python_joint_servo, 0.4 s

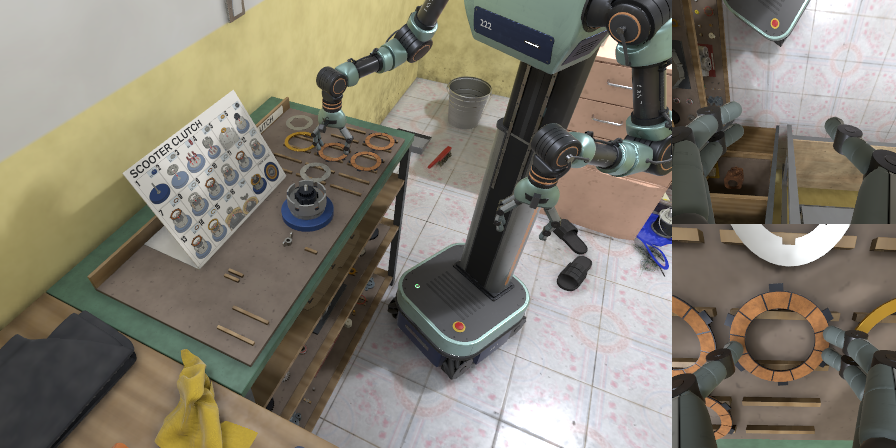R joints -8 28 99 27 -89 61, 375 -383 39, 0 -1 -100, 55 -83 1, 75, tips 0 -48 146, 12 44 147, -12 44 147. L joints -20 21 136 21 -112 -43, 288 277 159, 0 0 -100, -51 86 -1, 78, tips 0 48 145, 12 -47 147, -12 -47 147. Torso joints 891. Base. Camera 1068 651 940, -39 -58 -71, -82 57 -1
right.servo_j([-0.148, 0.490, 1.720, 0.476, -1.549, 1.058])
right.gripper.move(0.075)
right.move_thumb(0.000, -0.048, 0.146)
right.move_index(0.012, 0.044, 0.147)
right.move_middle(-0.012, 0.044, 0.147)
left.servo_j([-0.358, 0.360, 2.369, 0.370, -1.959, -0.758])
left.gripper.move(0.078)
left.move_thumb(0.000, 0.048, 0.145)
left.move_index(0.012, -0.047, 0.147)
left.move_middle(-0.012, -0.047, 0.147)
torso.move(0.891)
base.move(0.000, 0.000, 0.000)

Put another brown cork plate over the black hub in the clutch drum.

right.servo_j([-0.050, 0.425, 1.767, 0.420, -1.695, 1.079])
right.gripper.move(0.060)
right.move_thumb(0.000, -0.036, 0.145)
right.move_index(0.012, 0.035, 0.146)
right.move_middle(-0.012, 0.035, 0.146)
left.servo_j([-0.357, 0.361, 2.369, 0.371, -1.959, -0.758])
left.gripper.move(0.079)
left.move_index(0.012, -0.048, 0.147)
left.move_middle(-0.012, -0.048, 0.147)
